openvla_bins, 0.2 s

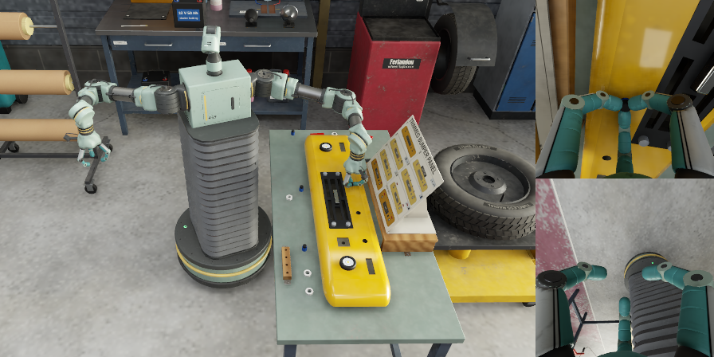R -739 -77 2001, -2 76 65, 52 -55 66, 54, tips 0 -35 136, 30 17 136, -30 17 136. L 360 27 2005, -2 76 64, -69 46 -56, 9, tips 0 14 131, 11 -6 132, -10 -6 132. Base. Camera 1382, 2 -76 -65

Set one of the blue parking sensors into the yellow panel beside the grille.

128 128 128 128 128 128 98 128 128 128 128 128 128 128 128 128 128 125 126 128 128 128 0 128 128 128 128 128 128 128 128 128 128 128 128
